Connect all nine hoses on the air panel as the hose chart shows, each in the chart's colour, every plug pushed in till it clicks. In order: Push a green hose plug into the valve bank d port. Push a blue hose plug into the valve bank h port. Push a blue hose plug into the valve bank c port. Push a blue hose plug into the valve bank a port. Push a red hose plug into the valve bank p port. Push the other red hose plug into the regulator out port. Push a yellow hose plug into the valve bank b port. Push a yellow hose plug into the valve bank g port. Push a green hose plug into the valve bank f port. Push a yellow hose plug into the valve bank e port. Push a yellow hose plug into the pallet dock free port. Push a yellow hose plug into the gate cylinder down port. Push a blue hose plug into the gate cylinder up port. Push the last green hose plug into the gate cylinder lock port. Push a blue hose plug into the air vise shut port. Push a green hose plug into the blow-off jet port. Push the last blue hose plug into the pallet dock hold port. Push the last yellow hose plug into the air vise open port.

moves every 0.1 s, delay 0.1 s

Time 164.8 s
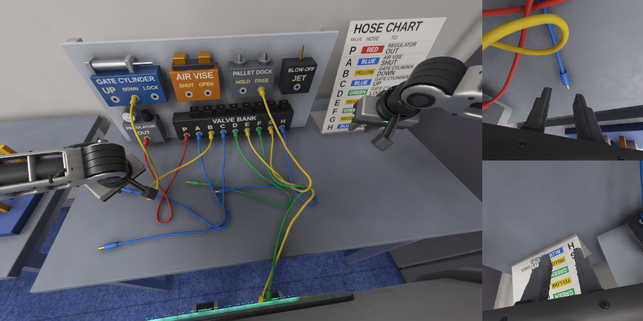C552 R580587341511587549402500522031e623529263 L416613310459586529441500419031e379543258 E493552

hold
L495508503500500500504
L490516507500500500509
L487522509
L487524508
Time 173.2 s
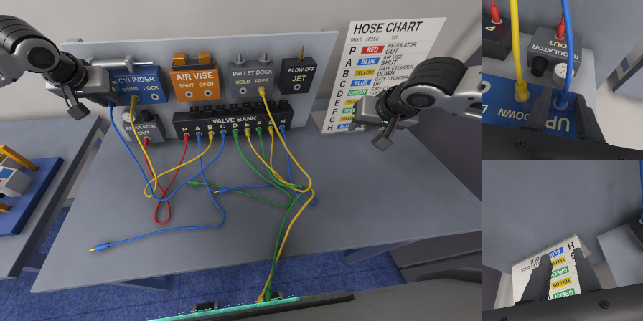C552 R580587341511587549402500522031e623529263 L409576354493584553401500487031e379531261 E493552

L502489488
L505483480500498500500
L509483473500496500500
L517485468500490500500
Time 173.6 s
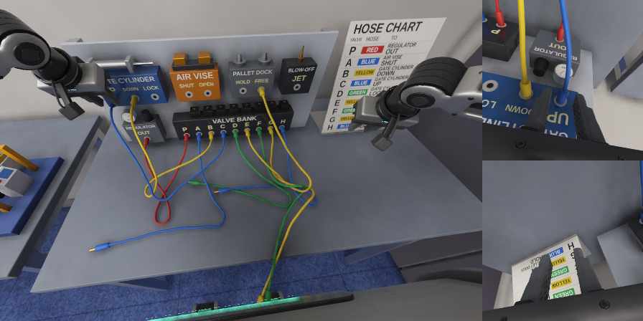C552 R580587341511587549402500522031e623529263 L411570346492584553401500484031e377528256 E493552

L525491466499484500500
L533499466499479500500
L537508468499476500500
L537517469498476500500e521499532
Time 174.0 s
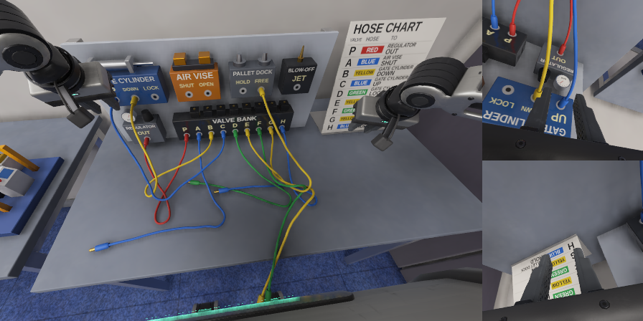C552 R580587341511587549402500522031e623529263 L424569332477584548410500457031e380527261 E493552

L536524471498476499500e524504534
L534529473499477499500
L533533473499478499500
L532535474499479499500e534510531
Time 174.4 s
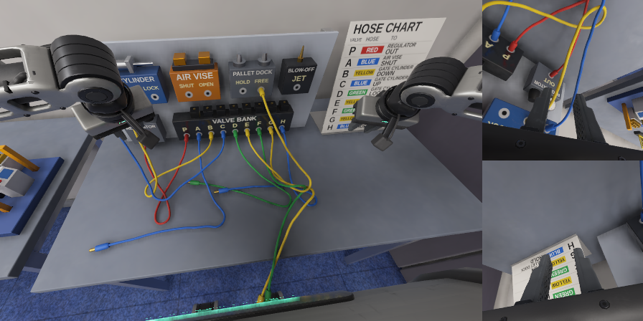C552 R580587341511587549402500522031e623529263 L437579321465585538427500432031e391532275 E493552

L532534474500479499500e537500530
L531534474500478500500e540497529
L531534474499478499500e540502525
L532534474499479499500e541510521
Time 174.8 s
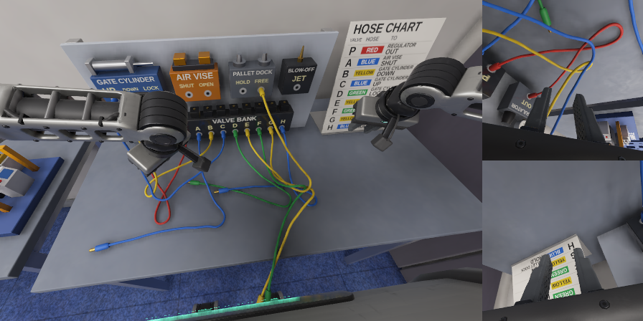C552 R580587341511587549402500522031e623529263 L452596309454586523455500411031e408532287 E493552

L532534474500479499500e537523515
L530532479500480499500e532530509
L526528486500482499500e526534503
L519521499500487499500e519527500
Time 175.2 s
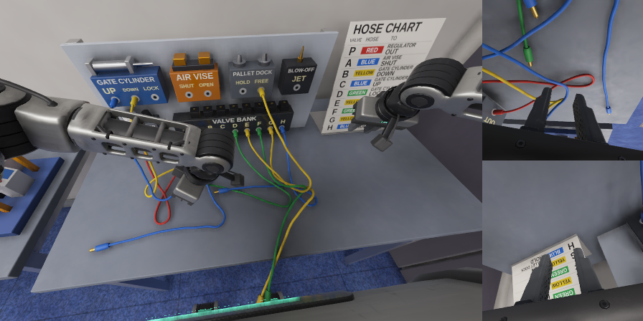C552 R580587341511587549402500522031e623529263 L464608300450586510480500402031e422544292 E493552

L512515513500492499500
L506508527500496499500
L502502536
L500500536
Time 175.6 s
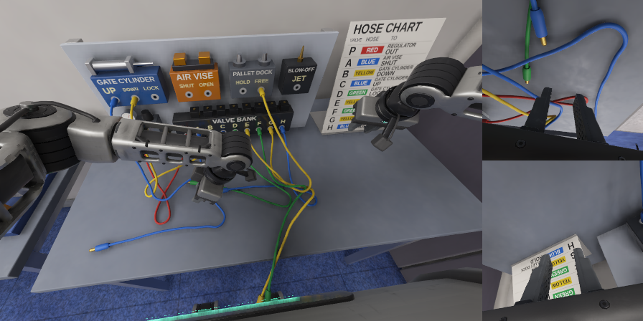C552 R580587341511587549402500522031e623529263 L468613308450586504491500400031e427548292 E493552

L499500531
L499500523
L500499515501500500500
L500499507
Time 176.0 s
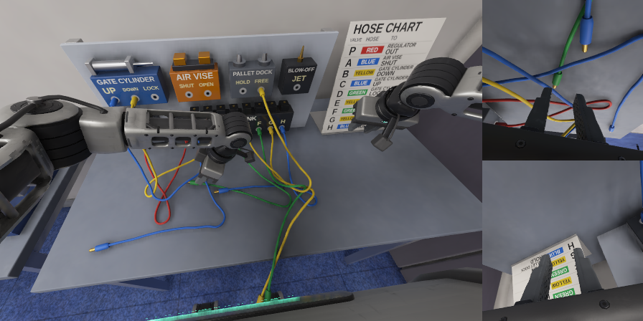C552 R580587341511587549402500522031e623529263 L468613319450587504491500400031e430547293 E493552

hold
hold
hold
L492503490500501500500
L484507482500502501497
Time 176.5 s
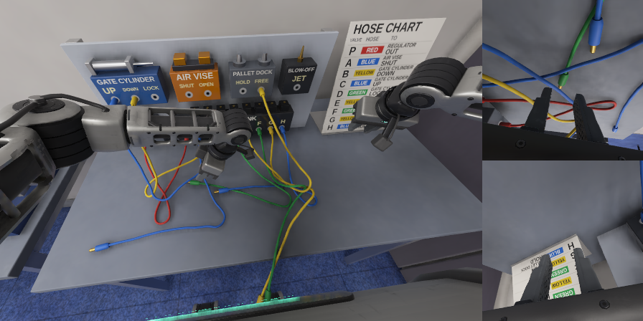C552 R580587341511587549402500522031e623529263 L468613320450587505491500400031e428547293 E493552

L483514481500502501500e483504495
L487520486500502501500e490506496
L493521493
L497518501
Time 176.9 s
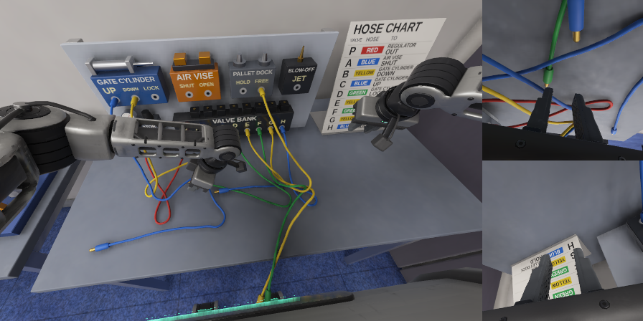C552 R580587341511587549402500522031e623529263 L461621313449586507487500401028e423549291 E493552

L498511512
L498504519
L499502518
L499503512
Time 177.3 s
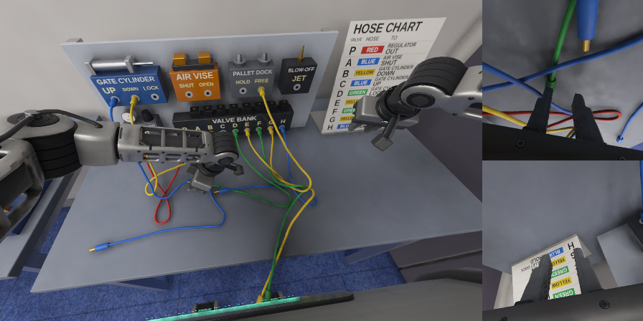C552 R580587341511587549402500522031e623529263 L460624318449586506488500401028e425551291 E493552

L499505504
L499506497
L500505493
L499503493
